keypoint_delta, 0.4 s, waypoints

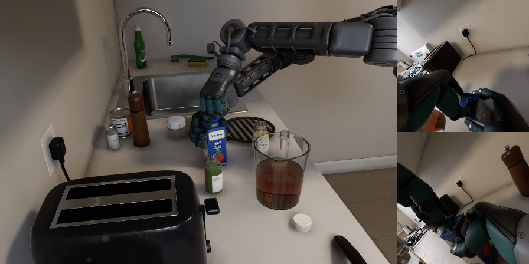R 18 440 831, 25 28 -93, -96 -3 -27, 47, tips 19 12 124, 22 74 126, 4 74 126, -13 74 122. L 21 387 831, 0 100 1, 56 -1 83, 11, tips 15 -28 124, 16 -64 125, 6 -44 64, -10 -41 56. Camera 525, -2 45 89, 100 5 0

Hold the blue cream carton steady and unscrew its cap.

R502505501486501496515503504t498538490i498478494m500490497r500495499 L500502500503500505498500497t499502500i500498500m500500501r500500501
